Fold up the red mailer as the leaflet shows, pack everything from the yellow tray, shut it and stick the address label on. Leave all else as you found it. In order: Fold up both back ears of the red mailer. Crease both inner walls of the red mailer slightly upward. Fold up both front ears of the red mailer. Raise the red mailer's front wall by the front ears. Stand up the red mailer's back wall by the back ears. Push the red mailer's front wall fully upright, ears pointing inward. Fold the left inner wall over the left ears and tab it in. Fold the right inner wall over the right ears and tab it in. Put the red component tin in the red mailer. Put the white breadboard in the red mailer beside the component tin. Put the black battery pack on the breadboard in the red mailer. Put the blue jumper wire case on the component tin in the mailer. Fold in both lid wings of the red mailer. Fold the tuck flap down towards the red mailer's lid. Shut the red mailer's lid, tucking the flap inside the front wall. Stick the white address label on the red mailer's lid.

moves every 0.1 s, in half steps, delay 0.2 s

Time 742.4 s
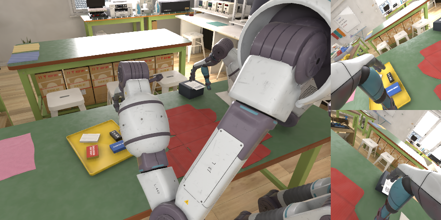C531 R550638549501600500444500583119t521486652i530630654m506630655e647647483 L459624447500600500557500418119t521514652i530370654m506370654e503638339

hold
B498501500
B492505498
B484511496
B476517495
B469522494
B463527492
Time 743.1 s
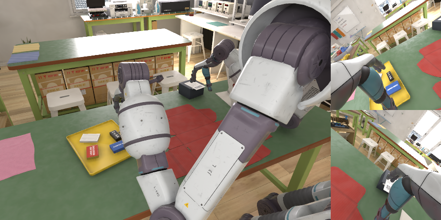C531 R551639545501600500444501583119t521486652i530630654m506630655e648647479 L459624443499600500556500417119t521514652i530370654m506370654e502638336

B458531491
B453533490
B450535489
B448537489
B447538489
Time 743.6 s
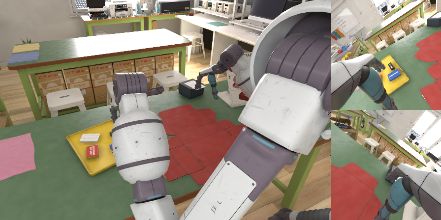C531 R555638519501600500447501585119t521486652i530630654m506630655e649647453 L460624421500600500553500416119t521514652i530370654m506370654e500638314

B447538489
B449537489
B452534489
B456531490
B461528491
